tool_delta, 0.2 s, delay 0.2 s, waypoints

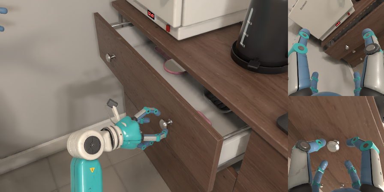R 13 577 560, 77 31 56, 63 -17 -76, 60, tips 0 -37 123, 37 0 123, 0 37 123, -37 0 123. L -407 299 772, 84 29 45, 49 -5 -87, 126, tips 0 73 123, 73 0 123, 0 -73 123, -73 0 123. Camera 671, -2 64 77, 100 3 0

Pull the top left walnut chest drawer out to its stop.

R498496534502500500501t500500499i500500500m500500500r500500500 L500500500
